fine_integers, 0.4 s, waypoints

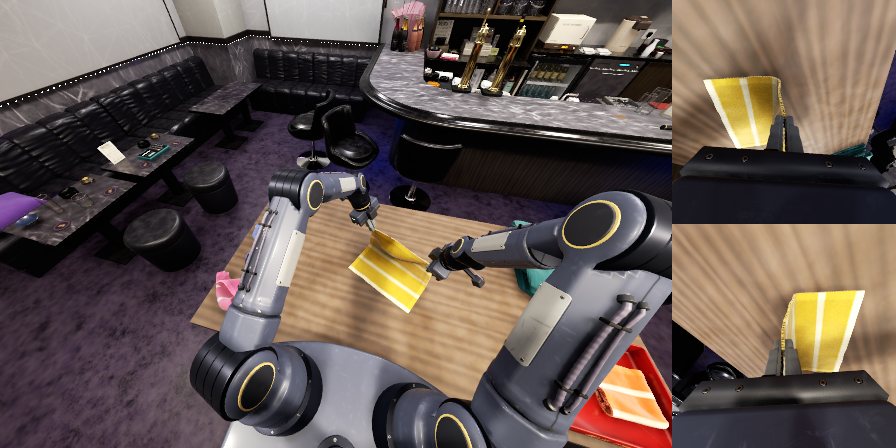R 503 -200 141, 33 15 -93, -85 47 -23, 3. L 624 18 141, 2 -40 -91, 85 -47 22, 3. Base. Camera 49 18 823, 62 16 -76, 25 -97 0
50283,-20035,14135,-14444,23641,-675,281,62417,1786,14142,24069,13483,-2644,276,0,0,0

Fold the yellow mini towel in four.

47555,-18841,12370,-14444,22915,-2043,35,59330,3143,12364,23343,12981,-1561,466,-2,-2,0
